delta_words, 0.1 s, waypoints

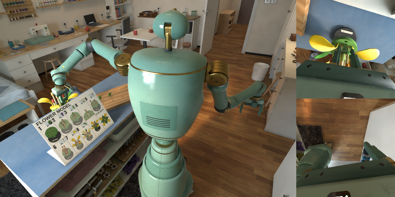R 687 834 974, 1 100 0, 95 -1 -30, 110. L -623 668 997, -21 97 15, -55 1 -84, 27. Base. Camera 876, -3 57 82, 100 5 0

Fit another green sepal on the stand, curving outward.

R up 1 tipaway 0 L down 11 tipaway 0 close 27 B500500500
